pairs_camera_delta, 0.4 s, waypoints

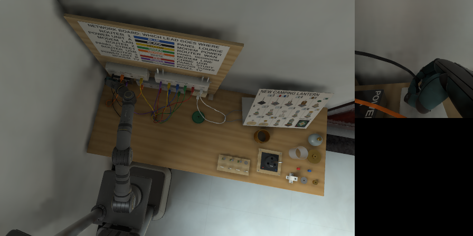R -386 -234 1225, -18 -60 78, -90 -23 -38, 0, tips 15 32 89, 17 41 89, 5 36 58. Base. Camera 1356, 1 -19 -98

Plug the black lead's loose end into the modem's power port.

position x=+1 y=-4 z=+2 grip=+1 thumb thumb_x=+0 thumb_y=+3 thumb_z=+0 index index_x=+0 index_y=-3 index_z=+0 middle middle_x=+0 middle_y=+0 middle_z=-3
